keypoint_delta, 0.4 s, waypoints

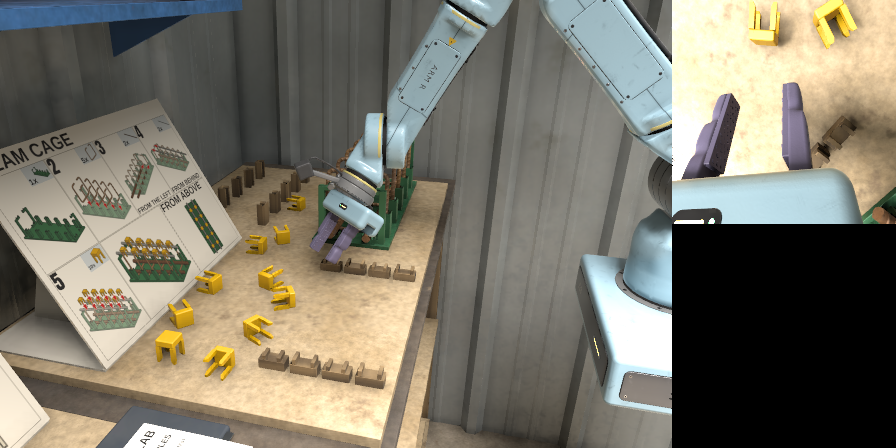R -24 373 799, -53 78 -31, -54 -3 84, 37. Base. Camera 468, 0 39 92, 100 0 0

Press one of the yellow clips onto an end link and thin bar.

R494546467454480518481484531
